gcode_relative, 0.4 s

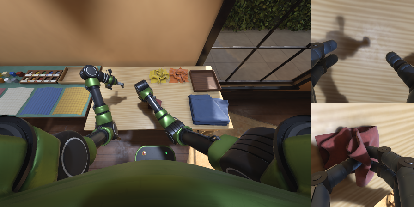R 519 19 863, 5 -57 -82, -9 -82 56, 2, tips 0 -8 143, 12 11 145, -12 10 146. L 583 298 980, 30 -1 -95, 0 -100 1, 71, tips 0 44 146, 12 -44 147, -12 -44 147. Base. Head 0 62. Camera 99 2 1625, 47 0 -88, 0 -100 0

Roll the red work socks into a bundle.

T1 G91 G1 X0.2 Y1.5 Z-0.8 A-0.5 B0.0 C0.1 S0.0
T1 M100 (middle) 0.0 -0.9 -0.3
T2 G91 G1 X0.2 Y0.5 Z0.5 A0.5 B-0.2 C0.0 S71.8
